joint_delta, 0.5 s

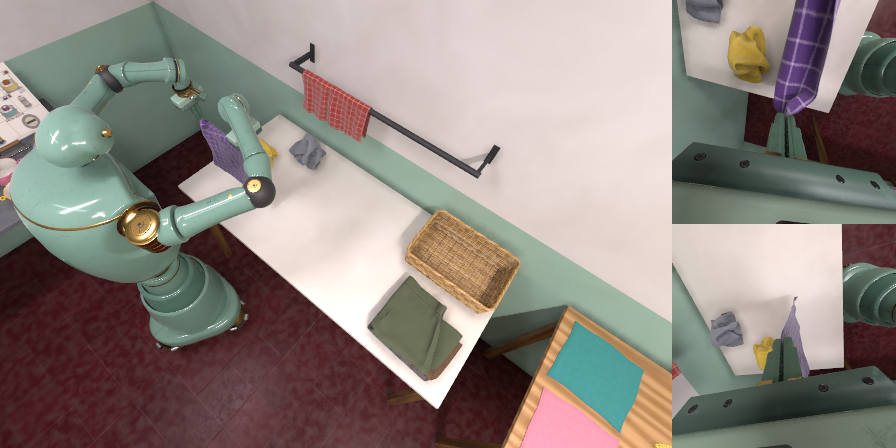R joints 109 36 -85 100 136 -119 15, 489 -152 384, 15 0 -99, -99 0 -15, 2. L joints 97 35 -73 102 135 -130 23, 487 154 360, 13 0 -99, -99 0 -13, 2. Torso joints 368. Base. Camera 7 -883 1288, 42 29 -86, 64 -77 6

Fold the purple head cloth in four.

R499502501500500500499499 L501498499498500500501498 B457575499
